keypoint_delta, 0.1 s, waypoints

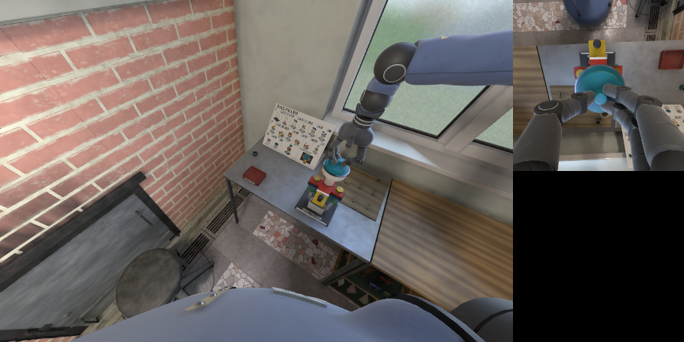R 340 522 490, -1 100 1, -76 -2 65, 9, tips 0 -16 176, 15 16 178, -15 14 177. Base. Head 2 50. Camera 1671, 0 77 64, 100 0 0

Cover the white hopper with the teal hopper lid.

R501503499493501506506501495t500510496i500493498m500493497 B500500500 E501500
